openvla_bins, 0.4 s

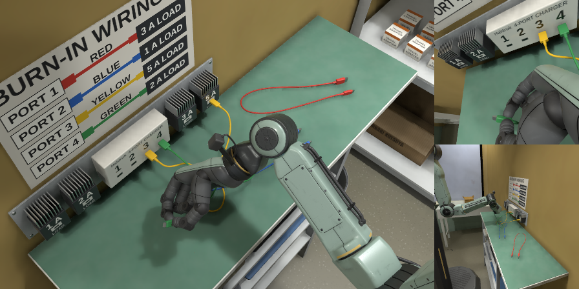R -85 155 899, -44 90 -5, -55 -22 80, 0, tips 22 45 128, 25 65 131, 8 54 75, -13 52 67. Base. Camera 928, 0 -57 -82

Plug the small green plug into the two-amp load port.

114 128 120 86 160 151 0 128 130 126 128 126 126 128 128 128 128 128 128 128 128 128
